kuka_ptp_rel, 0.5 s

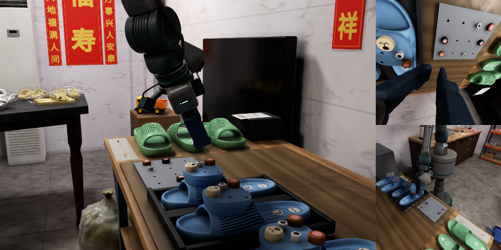R joints -50 42 113 -16 -5 53, 427 478 126, 30 39 -87, -28 91 31, 17. Torso joints 264. Camera 489 -287 322, -11 97 -22, 99 11 0

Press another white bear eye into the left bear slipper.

PTP_REL {A1 -3.82, A2 4.24, A3 -7.66, A4 6.26, A5 5.34, A6 4.72}
